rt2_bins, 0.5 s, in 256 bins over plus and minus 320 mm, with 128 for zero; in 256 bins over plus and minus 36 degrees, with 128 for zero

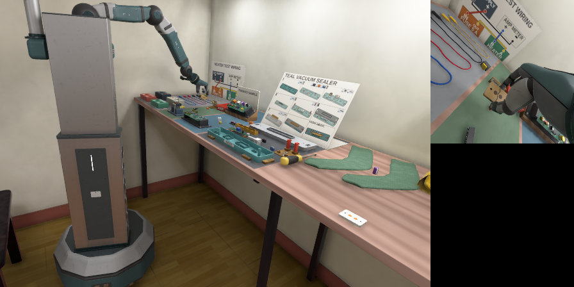R 362 -638 84, 9 -19 -98, 40 -89 21, 23, tips 15 20 124, 15 71 125, 7 45 63. Base. Camera -1377 -273 428, 90 -24 -36, -24 -97 6

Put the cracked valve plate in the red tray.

0 127 128 128 128 128 128 236 128 128 128 128 128 128 128 128 128 150 127 110
